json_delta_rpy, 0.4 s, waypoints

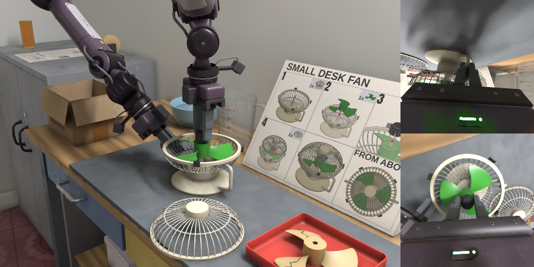R 536 -26 139, 1 0 -100, 6 -100 0, 29. L 513 71 63, 50 -51 -70, 71 71 -1, 8. Base. Camera 141 -818 483, 41 84 -36, 90 -44 0

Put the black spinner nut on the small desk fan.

{"right": {"position": {"x": -2.9, "y": -0.2, "z": -1.9}, "rotation": {"roll": 0.2, "pitch": 0.6, "yaw": -55.3}, "grip": 0.00}, "left": {"position": {"x": 0.3, "y": 0.3, "z": -0.1}, "rotation": {"roll": 0.5, "pitch": -0.3, "yaw": 0.1}, "grip": 0.00}, "base": {"forward": -0.1, "left": 0.0, "turn_left": 0.0}}
